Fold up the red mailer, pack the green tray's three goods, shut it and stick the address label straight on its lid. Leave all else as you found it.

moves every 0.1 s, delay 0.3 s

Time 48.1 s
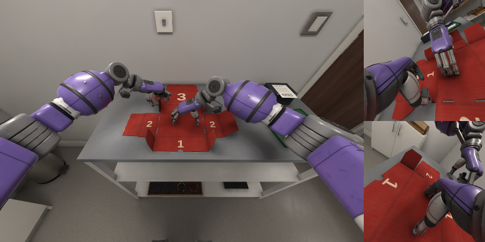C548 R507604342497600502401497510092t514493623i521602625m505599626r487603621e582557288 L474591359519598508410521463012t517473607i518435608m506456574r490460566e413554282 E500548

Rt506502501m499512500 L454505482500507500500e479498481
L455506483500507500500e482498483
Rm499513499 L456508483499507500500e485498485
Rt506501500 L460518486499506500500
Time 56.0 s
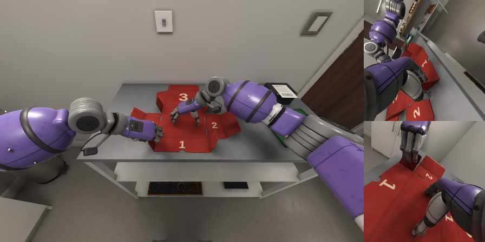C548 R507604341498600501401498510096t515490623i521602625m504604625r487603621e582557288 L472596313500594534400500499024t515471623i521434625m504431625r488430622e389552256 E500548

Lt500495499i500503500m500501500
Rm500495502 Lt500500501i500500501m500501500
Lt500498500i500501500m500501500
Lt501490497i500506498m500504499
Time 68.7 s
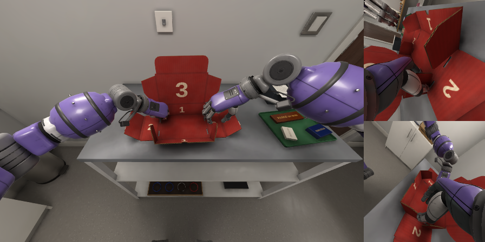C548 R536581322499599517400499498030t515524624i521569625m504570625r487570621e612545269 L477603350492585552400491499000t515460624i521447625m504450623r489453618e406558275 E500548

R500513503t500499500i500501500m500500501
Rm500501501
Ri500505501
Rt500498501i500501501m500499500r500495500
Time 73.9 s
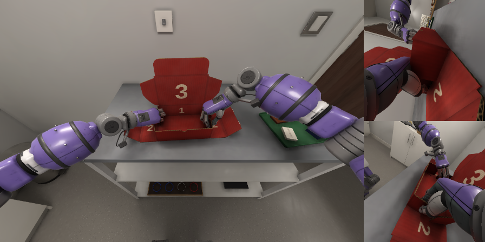C548 R533597333499600492400499497000t516539624i522551625m504552624r488550622e598551280 L476604347514568572405529492000t511459623i521448625m503445626r487443623e398567256 E500548

L501512497504499519500
L501513497504500519500
L500514497504499518500
L499516498502499513500
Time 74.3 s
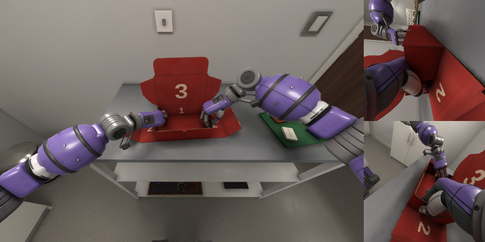C548 R533597333499600492400499497000t515539624i522551625m504551624r488550622e598551280 L476603346498564577401507491000t513459623i521447625m503447625r488447621e401572257 E500548

L498518498
hold
hold
R499502503501499500500t502520492i498490496r501495497
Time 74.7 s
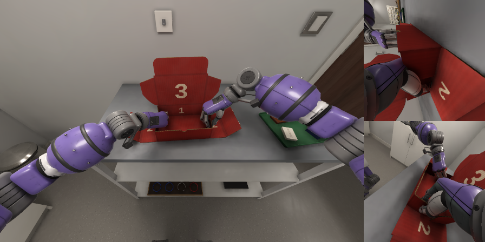C548 R533597333499600492400499498000t515539624i522552625m504551624r488550622e598551280 L477603347488560579401491491000t514460624i521447625m503449624r488450620e404573259 E500548

R499499504503498500500t501508498i499496499m500498499r500498499 L497518498
R499486502t500499500i500501500m500501500r500501500
R499471500503500500500t499499500r500502500
R502463499504500500500t499499499i500501499m500502500r500503500
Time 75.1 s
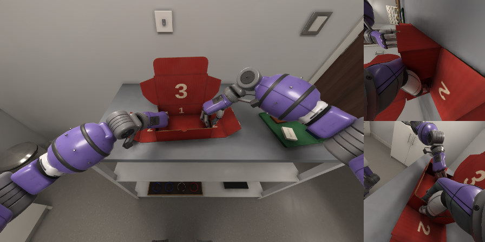C548 R533597333500600494400499496000t516538625i522552625m504551624r488550622e598551280 L477603347488560579401491491000t514460624i521447625m503449624r488450620e404574259 E500548

R508466500505500500500t500502500i500499500m500499500r500500501
R522481506506501500500t500498499i500504500m500504500r500506500
R536495512508502500500t500492500i500510501m500510501r500511500
R545504516510503500500t500486500i499515500m500514501r500517500e521496480
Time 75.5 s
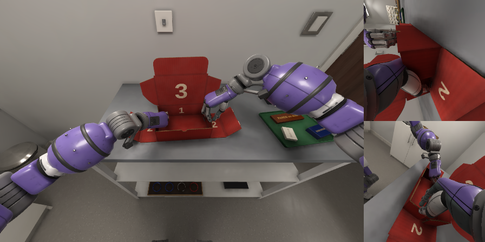C548 R534583333500600500400500496001t515537624i522553625m503553624r488552622e601546279 L477603347488560579401491491000t514460624i521447625m503449624r488450620e404574259 E500548

R545508516510502500500t500487500i499515500m500515501r500511500e519497480
R542514515509502500500r500509500
R533520513507502500500
R518528508504501500500
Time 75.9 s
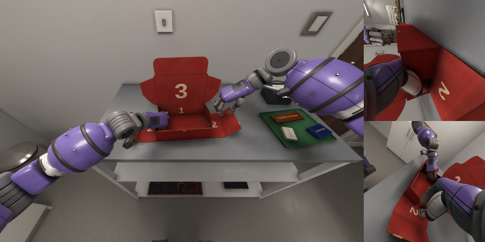C548 R549582338500599512400500499021t515528624i522565625m503564625r488566622e607545274 L477603347487560579401491491000t514460624i521447625m503449624r488450620e404574259 E500548

R504532504t500505500i500498500m501497500r499496500
R492529501i500496500m501495500r499494500
R484523499500500499500r500494500
R480516497500500497500t500503500i500496500m500495500r500496500
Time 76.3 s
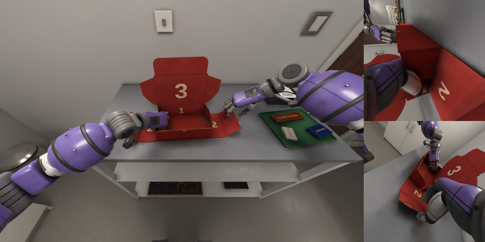C548 R560594342499598521400499501033t515523624i521571625m504571625r488571622e611548268 L477603347487560579401491491000t514460624i521447625m503449624r488450620e404574259 E500548

R481512497500500497500t500499500i500496500
R488508499500500498500i500496500
Rt500506499i500498500r500497500
Rt501517496i500494498m500497499
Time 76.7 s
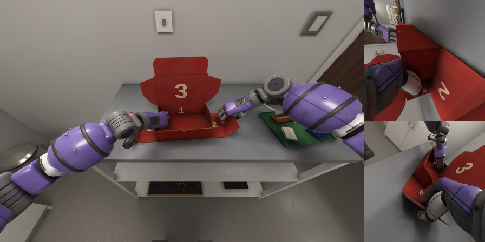C548 R554601341502598521400502501023t515527624i521566625m504564625r487564622e609552269 L477603347487560579401491491000t514460624i521447625m503449624r488450620e404574259 E500548

R499500501t501519495i500493498m500496498
Rt502520492i499490496m500495497
Rt502518492i499492497m500496498
Rt502518493i499491497m500494499r500499500
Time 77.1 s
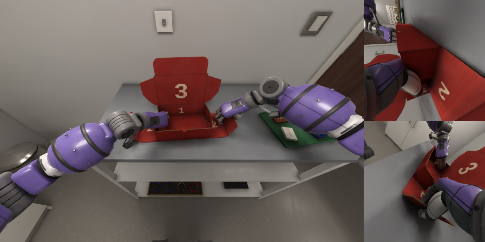C548 R553602341503598521400503501007t516538622i521560624m504561624r487561622e608552269 L477603347487560579401491491000t514460624i521447625m503449624r488450620e404574259 E500548

Rt502515494i500490497r500497500
R499501501t503515493i500489496m500493498r500496500
Rt503517492i500487495m500492497r500495499
Rr501494498
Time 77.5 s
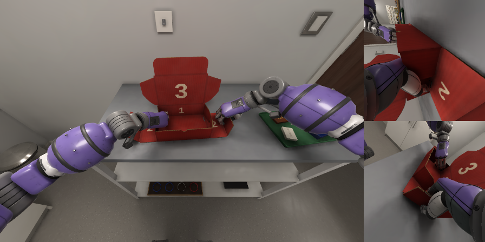C548 R553602341503598521400503501000t515544620i520557623m504559623r487561622e608552269 L477603347487560579401491491000t514460624i521447625m503449624r488450620e404574259 E500548

Rt503518492
Rt503519491m501492497
Rt503520491
R500502502
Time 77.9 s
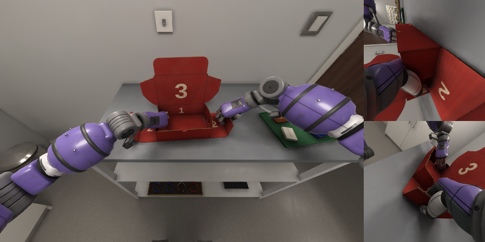C548 R552602341503598521400503500000t515543621i521555623m504557624r488558622e608552269 L477603347487560579401491491000t514460624i521447625m503449624r488450620e404574259 E500548

hold
R500502502
hold
hold
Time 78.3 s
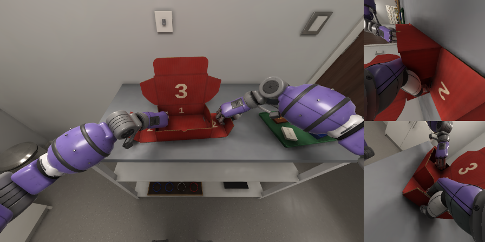C548 R552602341503598521400503500000t516543621i521556623m504557624r488558622e608552269 L477603347487560579401491491000t514460624i521447625m503449624r488450620e404574259 E500548

hold
R492493502
R485485502e498492506
R481481501t503522490m500492497r500497499
R480480501i499490496
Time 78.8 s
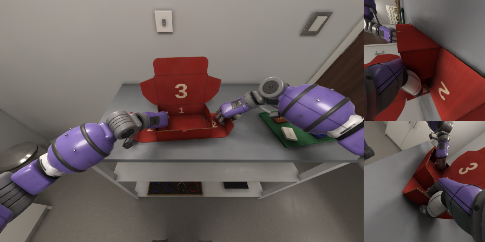C548 R552602341503598521400503500000t516543621i521555623m504557624r488558622e608552270 L477603347487560579401491491000t514460624i521447625m503449624r488450620e404574259 E500548

R478480500i499491497r500496498
R476480500i499492497r500495498
R473482500t504525488i500493497
R472488500m501494497
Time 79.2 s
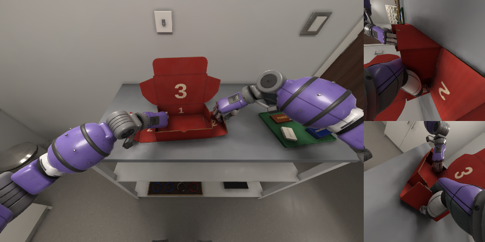C548 R547594341504598520400504501000t515540623i521552623m504555624r488559623e607549273 L476603347486560578401491490000t514460624i521447625m503449624r488450620e404574259 E500548

R471494500
R473499500t503519492i500495498m500496498r500497499
R489505501t501506498i500498499m500498499r500499500
R507508503t500499500i499500500m499500500r500501500
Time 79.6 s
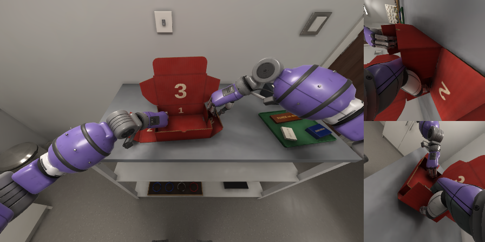C548 R538586340504598521400504501000t515540623i521552623m504555624r487559622e604547277 L476603347486561578401491490000t514460624i521448625m503449624r488450620e404574259 E500548

R519508504t500498500i499501500m500501500
R519503504t500498500i500502500m500502500r500502500
R517489503t500498500i500503500m500503500r500503500
R517476503t500494500i500507500m500507500r500507500e509486496
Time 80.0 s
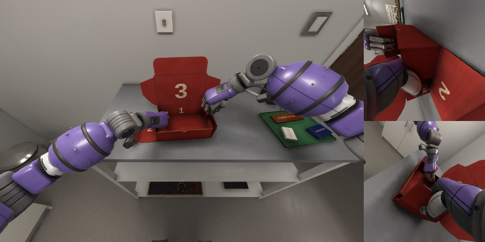C548 R536585340503598521400503501002t514537623i521553623m504555624r487559623e604547276 L476603347487561578401491490000t514460624i521448625m503449624r488450620e405574259 E500548

R520473503500499503500t500489501i500513502m500511501r500509499
R524478504500499507500m500510501
R529489505499497512500
R531503506499496516500i500503501
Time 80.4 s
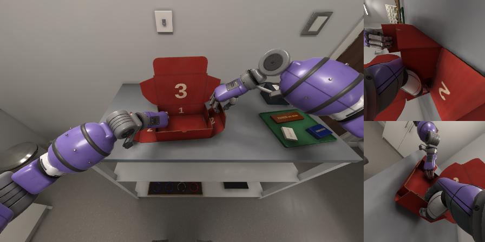C548 R544578340502598521400502500011t514533623i521558623m504561624r487565623e608543274 L476603347487561578401491490000t514460624i521448625m503449624r488450620e405574259 E500548

R532512507499496518500r501500500
R529518506499496517500t501499501
R519529504499497513500i500501500
R507540503500498509500
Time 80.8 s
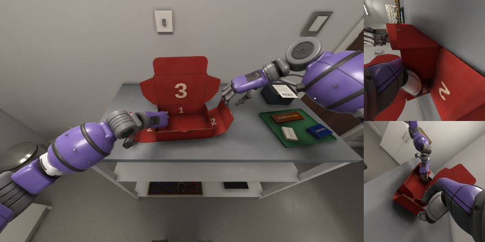C548 R556575342482596520402483496028t514525624i521568625m504569625r487570622e611546269 L476603347487561578401491490000t514460624i521448625m503449624r488450620e404573259 E500548

R500545502500499506500e492518499
R497542501499500504500e492515500
R497527501
R499511501
